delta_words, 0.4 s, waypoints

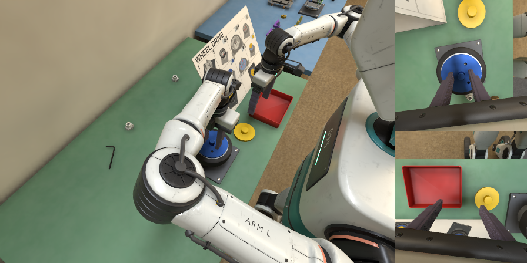R 233 636 575, 0 100 0, -64 0 -77, 95. L 49 624 395, 0 100 0, 84 0 -55, 38. Base. Camera 730, 0 82 57, 100 0 0

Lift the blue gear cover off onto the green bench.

R right 0 tipaway 0 L right 0 close 38 B500500500
